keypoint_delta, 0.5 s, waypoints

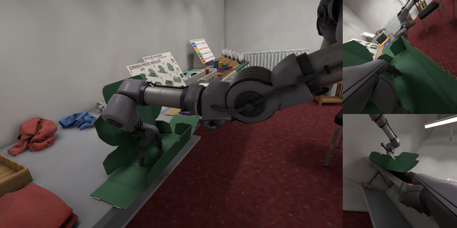R 122 427 810, -65 73 -24, -68 -69 -25, 0, tips 31 82 89, 30 142 98, 5 40 64, -11 38 58, -27 36 55. L -111 354 574, -9 99 7, -43 2 -90, 96, tips 15 10 123, 25 -99 126, 5 -106 125, -11 -40 66, -27 -38 59. Base. Camera 1150, -4 36 93, 99 11 0

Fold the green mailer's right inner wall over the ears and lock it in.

R434399494553531500551538493t500500499i501505495m500501500r500500500l500500500 L504512499507499508496502485t500498501i499509502m500500500r500500500l500500501 B500500500
